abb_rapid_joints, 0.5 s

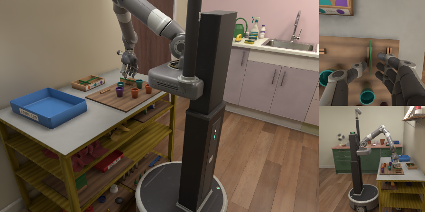R joints -20 53 -48 110 60 39 7, 606 -185 882, 21 -11 -97, 2 -99 12, 25, tips 0 -26 176, 30 23 178, 0 23 178, -30 22 178. Torso joints 814. Base. Camera -483 980 1433, 51 -73 -45, -82 -58 2
MoveAbsJ [-19.9,52.5,-47.5,109.8,59.7,39.3,7.0], vmax, fine, tool0;
g_MoveTo 25.3;
Set_thumb [0.0,-25.7,176.0];
Set_index [30.3,23.0,178.2];
Set_middle [0.0,22.9,178.1];
Set_ring [-30.3,22.3,178.5];
Set_torso [814.5];
Set_base [0.0,0.0,0.0];

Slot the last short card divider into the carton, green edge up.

MoveAbsJ [-16.8,55.9,-43.0,108.7,66.0,35.6,3.6], vmax, fine, tool0;
g_MoveTo 8.3;
Set_thumb [0.0,-16.7,175.9];
Set_index [30.3,13.9,178.2];
Set_middle [0.0,13.8,178.1];
Set_ring [-30.3,11.3,178.5];
